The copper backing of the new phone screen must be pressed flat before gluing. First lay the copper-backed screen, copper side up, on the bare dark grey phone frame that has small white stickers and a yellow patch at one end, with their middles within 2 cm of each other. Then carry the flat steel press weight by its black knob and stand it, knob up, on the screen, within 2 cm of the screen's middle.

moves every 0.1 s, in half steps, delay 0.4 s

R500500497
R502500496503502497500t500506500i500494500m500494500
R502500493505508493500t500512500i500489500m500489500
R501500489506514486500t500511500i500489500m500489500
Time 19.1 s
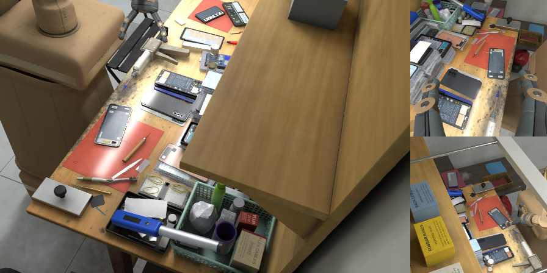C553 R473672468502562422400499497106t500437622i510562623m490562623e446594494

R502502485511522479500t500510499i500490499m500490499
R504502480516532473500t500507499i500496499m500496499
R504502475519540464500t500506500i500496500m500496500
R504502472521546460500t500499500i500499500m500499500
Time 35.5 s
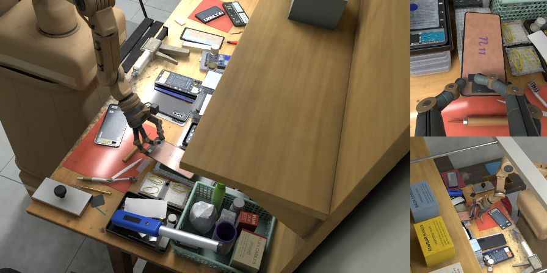C553 R487713404557573462454490412032t500475621i510501616m490542623e450619431

R481496503
R490498501
hold
hold
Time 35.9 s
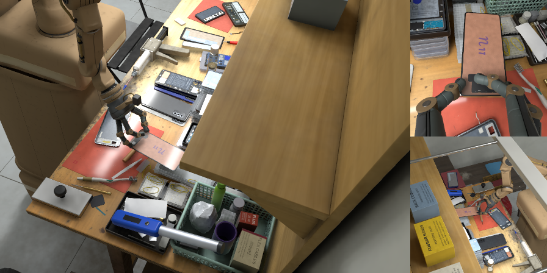C553 R476708407557573462453490412032t500475621i510501616m490542623e444614428

hold
hold
hold
R501502499
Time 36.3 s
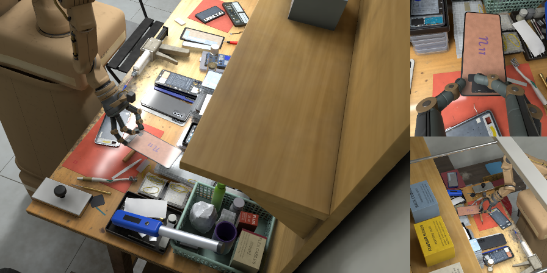C553 R473708408557573462453490412032t500475621i510501616m490542623e442613427

hold
R500500497
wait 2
R500500503500502500500
R498500507501508499500
R498500513501514499500
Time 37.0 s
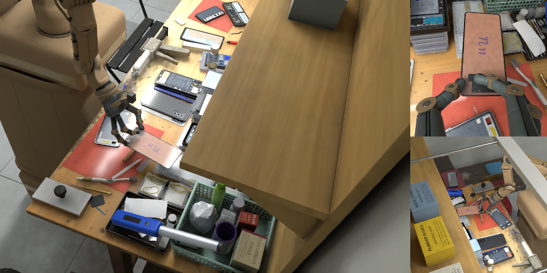C553 R473708407557573462454490412032t500475621i510501616m490542623e443613427

R496500520503520500500
R493502528501524501500
R490502531501530501500
R485502532501532501500
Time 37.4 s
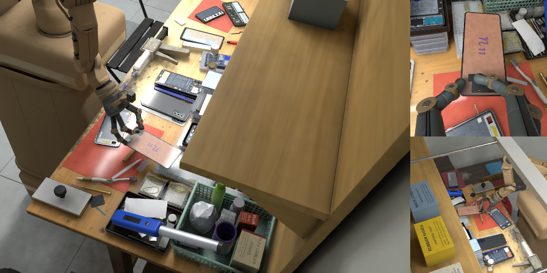C553 R473708408556573461451491413032t500475621i510501616m490542623e443613427

R484502533500532503500
R485502535500534503500
R484502536500534503500
R482504534500534503500
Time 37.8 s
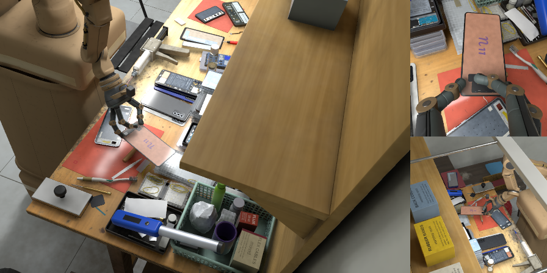C553 R471708414547574452436492424032t500475621i510501616m490542623e451614434

R481504533499536501500
R483504532499536501500
R484506533499534501500
R484508533499534501500
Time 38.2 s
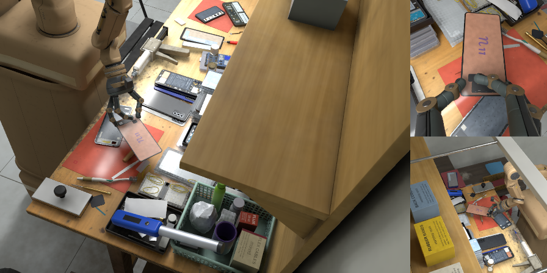C553 R467708422532574441419490443032t500475621i510501616m490542623e462615449

R484510533500536500500
R485510535501534499500
R487512533503532500500
R488516529503530500500
